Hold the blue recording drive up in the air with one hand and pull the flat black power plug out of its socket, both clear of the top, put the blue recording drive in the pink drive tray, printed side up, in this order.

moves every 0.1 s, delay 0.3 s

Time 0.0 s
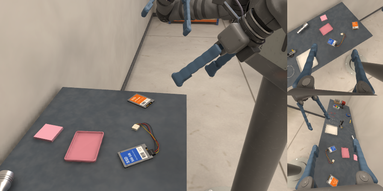C534 R513560429474554420410457500124e523581544 L527579383446578533571521567124e585569293

hold
R497505507504500500500
R492512518509501500497
R486521533516501501500
R481528545521502501500
R478533554524502502500
R476537560526502502496
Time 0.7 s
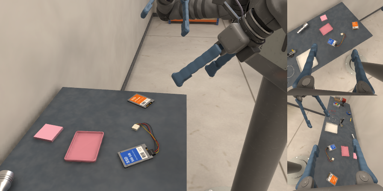C534 R512562432474558422410457498121e524579545 L527579383446578533571521567124e585569293

R476540563524503502500
R477543565522503502500
R480546563514504500500
R483549559506505499496
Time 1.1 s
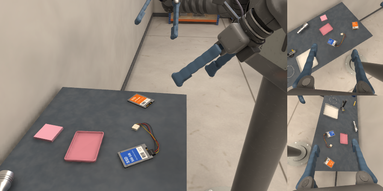C534 R506572448472574439410457489117e530572555 L527579383446578533571521567124e585569293

R488549548496506497500
R493545535488506496500
R498539520481506495500
R501534509477507495496
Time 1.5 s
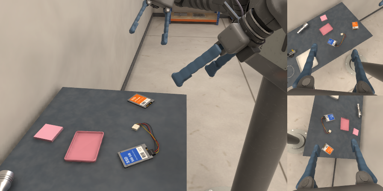C534 R500587467470582451410459487113e544569567 L527579383446578533571521567124e585569293

R502530500475508495500
R501528494474509495500
R500528489474509495500
R500528485473510495496
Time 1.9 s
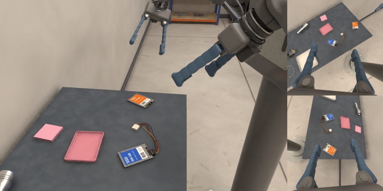C534 R499599474471573439407462499109e567560580 L527579383446578533571521567124e585569293

R499529480474511495500
R498530476475512495500
R496530472477513495500
R495530469479513495496
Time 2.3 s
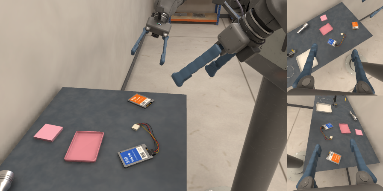C534 R500608470468556423406470517105e574553581 L527579383446578533571521567124e585569293

R494525469482513495500
R494521471487511495500
R494516474491510496500
R494514476493509496500
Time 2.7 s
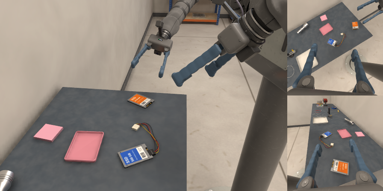C534 R498617462460537416409481536101e570561581 L527579383446578533571521567124e585569293

R494514475494509496500
R492514465494512493500
R488514452495515491500
R486513439497518487500e443547451
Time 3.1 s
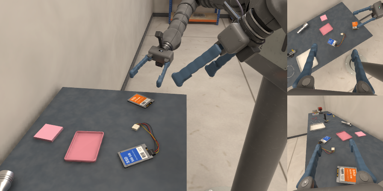C534 R496622453452529417412490547101e563571577 L527579383446578533571521567124e585569293

R486512431501519484500
R488511428505519482500
R491512427508518481500
R493516429511518482500
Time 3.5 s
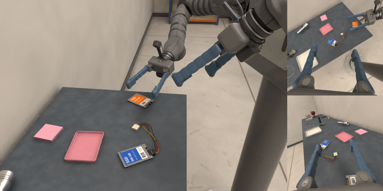C534 R492626439442529424420501560101e551583569 L527579383446578533571521567124e585569293

R495522430513518484500
R496530433515519487500
R497538436516520489500
R498539444515519492500
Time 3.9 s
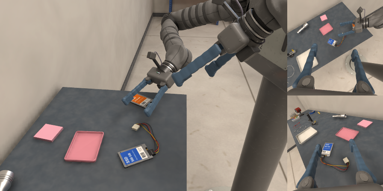C534 R487630417436546438435511575101e530596545 L527579383446578532571521567124e585569293

R499536453513516495500
R499525468509512497500
hold
hold
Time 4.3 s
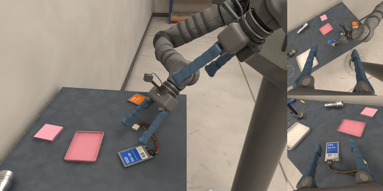C534 R486641398432562460452505588101e519606511 L527579383446578532571521567124e585569293

hold
R500501499
hold
hold
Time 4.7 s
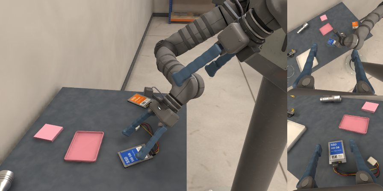C534 R485646392431565469459500591101e520610495 L527579383446578533571521567124e585569293

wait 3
R499510500501500500485
R499520500
R499527500
R500526500500500500500
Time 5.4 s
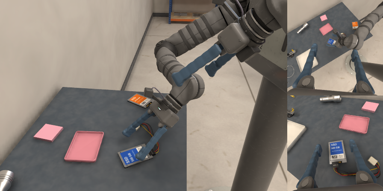C534 R486646392431565469459500591101e520610494 L527579383446578533571521567124e585569293

R500520500
R501514500
hold
R500504500
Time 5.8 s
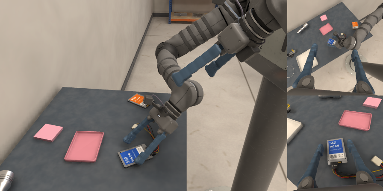C534 R485654391431565469460500591086e521612494 L527579383446578533571521567124e585569293

hold
R499501500500500500460
R500500500500500500460
R500500500500500500490
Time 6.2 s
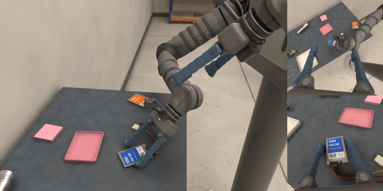C534 R485656391431565469459500591086e522613495 L527579383446578533571521567124e585569293

R500500500500500500490
R500501500500500500490
R500501500500500500460
R499501500500500500460
R499501500500500500460
R499501500500500500460
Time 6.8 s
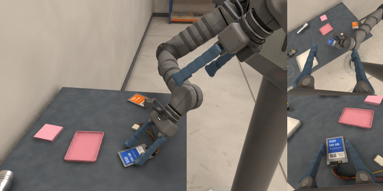C534 R485656391431565469459500591076e522613495 L527579383446578533571521567124e585569293

R500501500500500500490
R500501500500500500490
R500501500500500500490
hold
